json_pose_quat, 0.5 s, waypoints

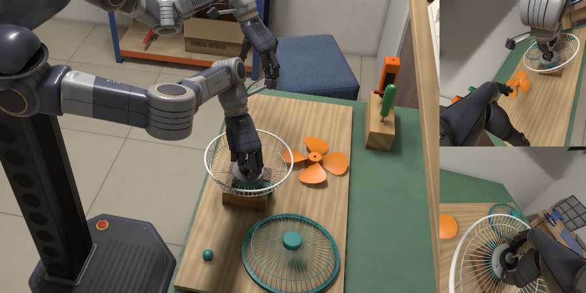R 512 -15 123, 0 -1 -100, 53 -85 1, 54, tips 16 12 125, 24 81 126, 7 81 126, -10 41 59, -22 42 53. L 480 258 218, 0 -1 -100, -81 58 0, 96, tips 15 12 123, 24 -106 124, 7 -106 125, -10 -40 66, -21 -39 60. Base. Camera 642 -917 1052, -16 70 -69, 98 22 0
{"right": {"position": [0.512, -0.015, 0.123], "rotation": [0.004, 0.962, 0.274, 0.000], "gripper": 0.054, "thumb": [0.016, 0.012, 0.125], "index": [0.024, 0.081, 0.126], "middle": [0.007, 0.081, 0.126], "ring": [-0.010, 0.041, 0.059], "little": [-0.022, 0.042, 0.053]}, "left": {"position": [0.480, 0.258, 0.218], "rotation": [0.004, 0.456, -0.890, 0.004], "gripper": 0.096, "thumb": [0.015, 0.012, 0.123], "index": [0.024, -0.106, 0.124], "middle": [0.007, -0.106, 0.125], "ring": [-0.010, -0.040, 0.066], "little": [-0.021, -0.039, 0.060]}, "base": [0.000, 0.000, 0.000]}

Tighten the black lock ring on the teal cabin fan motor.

{"right": {"position": [0.512, -0.016, 0.122], "rotation": [0.001, 0.712, 0.702, -0.002], "gripper": 0.053, "index": [0.023, 0.080, 0.126], "middle": [0.007, 0.081, 0.125], "ring": [-0.010, 0.040, 0.066], "little": [-0.021, 0.039, 0.060]}, "left": {"rotation": [0.003, 0.457, -0.890, 0.003], "thumb": [0.015, 0.013, 0.123], "index": [0.024, -0.106, 0.125], "middle": [0.006, -0.106, 0.126]}}
